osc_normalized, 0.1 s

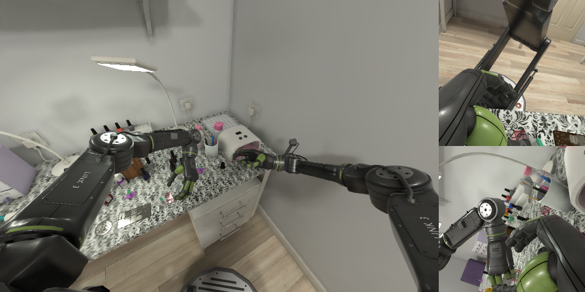R 499 -28 899, -59 78 19, 77 62 -17, 54, tips 15 12 125, 24 81 126, 6 82 125, -10 41 66, -22 39 59. L 384 217 824, -57 54 -62, 66 75 5, 56, tips 15 -11 125, 24 -82 125, 6 -82 126, -10 -40 66, -22 -39 60. Base. Head 7 42. Camera 107 10 1330, 73 9 -68, 12 -99 0

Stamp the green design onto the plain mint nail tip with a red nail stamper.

[0.000, 0.000, 0.000, 0.000, 0.000, 0.000, -0.13, 0.000, 0.000, 0.000, 0.000, 0.000, 0.000, 0.000, 0.000, 0.000, 0.000, 0.000, 0.000, 0.000, 0.000, 0.000, 0.007, 0.032, -0.053, -0.001, 0.025, -0.060, -0.16, 0.000, 0.000, 0.000, 0.000, 0.000, 0.000, 0.000, 0.000, 0.000, 0.000, 0.000, 0.000, 0.000, 0.000, 0.000, 0.000, 0.000, 0.000, 0.000, 0.000]
